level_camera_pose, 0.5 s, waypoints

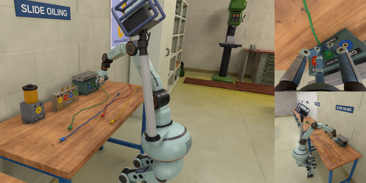R -307 499 1619, -32 94 11, -94 -31 -11, 0, tips 0 -1 147, 11 8 145, -6 1 147. Base. Camera 575, 2 32 95, 100 -5 0
R423625655468594511406469489000t500500500i500500500m500500500 B500500500

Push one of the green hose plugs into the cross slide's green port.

R420624656447583519415449486002t500513494i491493494m517493491
